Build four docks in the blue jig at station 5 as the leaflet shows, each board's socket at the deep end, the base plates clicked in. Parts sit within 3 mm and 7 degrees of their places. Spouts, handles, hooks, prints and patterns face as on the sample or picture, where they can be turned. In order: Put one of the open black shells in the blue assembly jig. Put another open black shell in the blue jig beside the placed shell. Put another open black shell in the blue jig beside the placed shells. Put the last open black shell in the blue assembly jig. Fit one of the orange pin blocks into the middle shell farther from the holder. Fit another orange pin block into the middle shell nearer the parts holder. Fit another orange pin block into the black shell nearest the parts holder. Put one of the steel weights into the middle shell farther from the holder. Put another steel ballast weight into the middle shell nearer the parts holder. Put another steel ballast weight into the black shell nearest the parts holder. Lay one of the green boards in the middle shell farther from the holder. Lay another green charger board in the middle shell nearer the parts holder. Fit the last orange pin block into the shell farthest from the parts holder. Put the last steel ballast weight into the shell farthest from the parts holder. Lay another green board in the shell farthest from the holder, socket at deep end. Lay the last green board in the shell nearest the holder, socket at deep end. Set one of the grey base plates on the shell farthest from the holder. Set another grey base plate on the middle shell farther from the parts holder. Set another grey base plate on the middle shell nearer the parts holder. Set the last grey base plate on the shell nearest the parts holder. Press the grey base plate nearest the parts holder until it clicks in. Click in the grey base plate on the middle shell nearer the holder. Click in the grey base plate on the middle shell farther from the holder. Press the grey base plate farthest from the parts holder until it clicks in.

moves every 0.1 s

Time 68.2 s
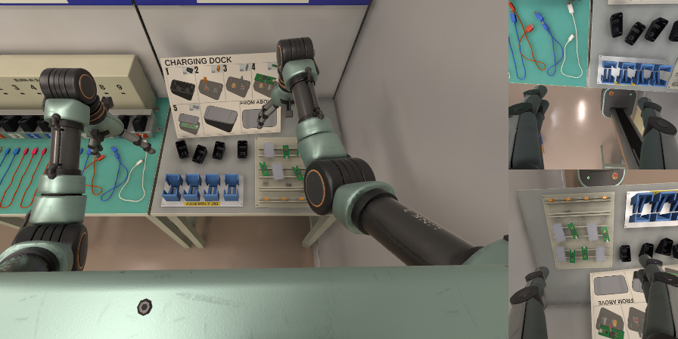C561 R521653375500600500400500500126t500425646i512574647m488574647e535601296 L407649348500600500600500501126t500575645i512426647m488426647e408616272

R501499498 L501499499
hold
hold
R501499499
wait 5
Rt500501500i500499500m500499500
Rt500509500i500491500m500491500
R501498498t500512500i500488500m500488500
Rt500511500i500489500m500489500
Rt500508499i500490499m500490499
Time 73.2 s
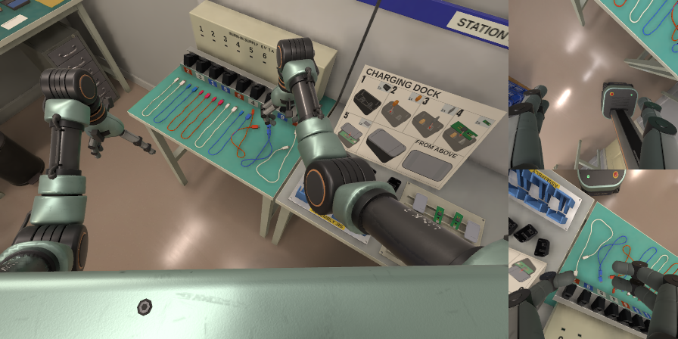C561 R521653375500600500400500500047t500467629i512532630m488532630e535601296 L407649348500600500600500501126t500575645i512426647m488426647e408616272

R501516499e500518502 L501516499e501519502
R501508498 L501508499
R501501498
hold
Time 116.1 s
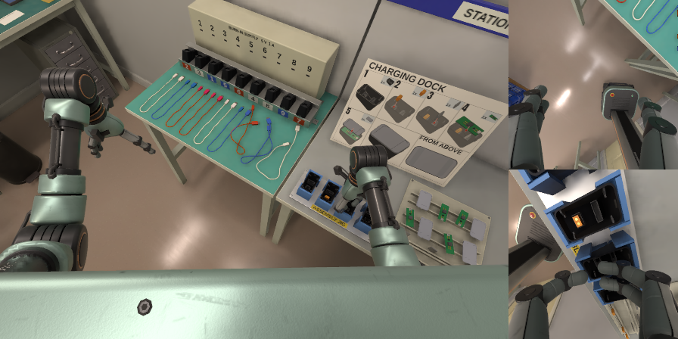C561 R576692319508598484580504559013t500485629i512514631m488515631e570627249 L407649348500600500600500501126t500575645i512426647m488426647e408616272

R546500464i500500499m500499500
R546499465501501501500i500501500
R545499464
R545499465501500500500
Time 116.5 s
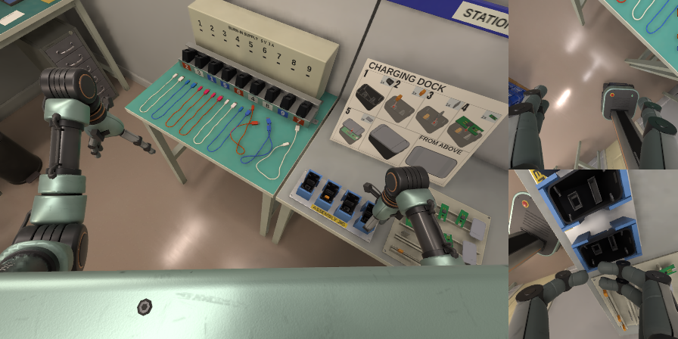C561 R594692304506599485581504559012t500485629i512514630m488514631e591621234 L406649348500600500600500501126t500575645i512426647m488426647e408616272

R545500464t500499500
R546499464501500501500
R546499464501500501500
R545499465502500501500
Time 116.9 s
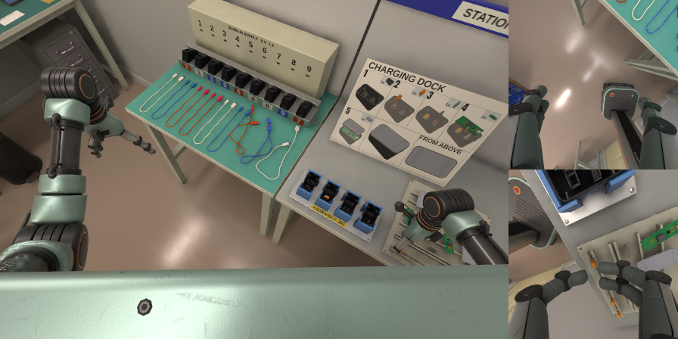C561 R613692290506599486580503559013t500484629i512514631m488514631e611605224 L406649348500600500600500501126t500575645i512426647m488426647e408616272

R545499464
R545500464
R545502464
R540507469501500500500
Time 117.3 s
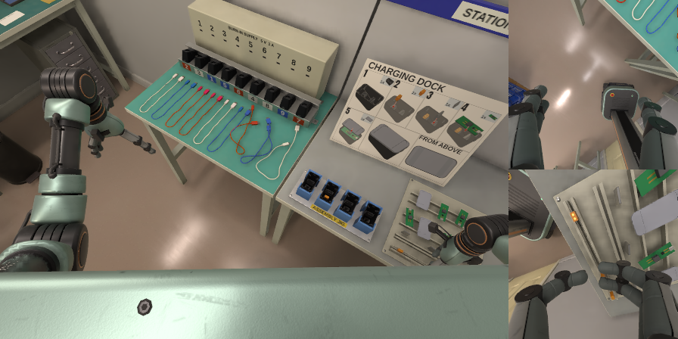C561 R631693276505599488580503559013t500484629i512514631m488514631e626585221 L406649348500600500600500501126t500575645i512426647m488426647e408616272

R533512474
R522515482
R510514490
R502510496500500500500
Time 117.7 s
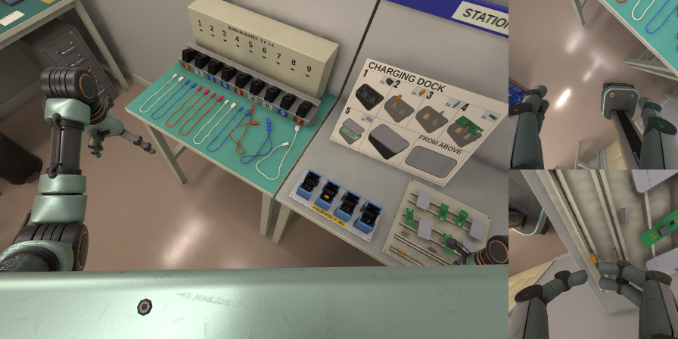C561 R641699268505599489580503559013t500484629i512514631m488514631e625584220 L406649348500600500600500501126t500575645i512426647m488426647e408616273

hold
hold
R500499500
hold
